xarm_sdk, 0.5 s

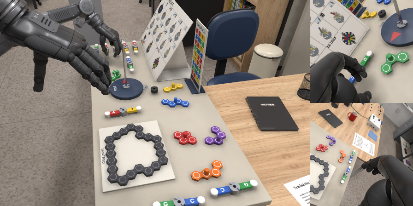R 436 -25 384, 0 0 -100, 100 0 0, 96, tips 15 -12 123, 21 106 124, 4 106 125, -13 107 122, -28 104 102. L 468 663 74, -1 0 -100, -94 34 1, 27, tips 15 -26 125, 24 -68 125, 7 -67 125, -10 -40 66, -21 -39 60. Base. Camera 537 -414 647, 10 76 -64, 99 -13 0
right.set_servo_cartesian([435.8, -25.2, 384.0, -180.0, 0.1, 90.1])
right.set_gripper_position(850)
right.move_thumb(14.9, -11.9, 123.1)
right.move_index(21.1, 105.6, 124.2)
right.move_middle(3.9, 106.2, 125.3)
right.move_ring(-12.6, 106.7, 121.6)
right.move_little(-28.2, 104.4, 102.2)
left.set_servo_cartesian([468.2, 662.9, 74.0, 179.7, -0.1, -109.8])
left.set_gripper_position(238)
left.move_thumb(15.2, -25.9, 124.5)
left.move_index(23.8, -68.1, 125.4)
left.move_middle(6.7, -67.5, 125.3)
left.move_ring(-9.8, -39.7, 65.9)
left.move_little(-21.3, -38.8, 59.6)
base.move(0.0, 0.0, 0.0)

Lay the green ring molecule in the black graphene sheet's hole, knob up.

right.set_servo_cartesian([435.7, -25.6, 384.1, -179.9, 0.1, 90.1])
left.set_servo_cartesian([487.6, 576.7, 74.0, 179.7, -0.1, -109.9])
left.set_gripper_position(237)
left.move_thumb(15.3, -26.0, 124.6)
left.move_index(23.8, -67.7, 124.6)
left.move_middle(6.8, -67.7, 125.4)
left.move_ring(-9.8, -39.8, 65.8)
left.move_little(-21.2, -39.5, 60.1)
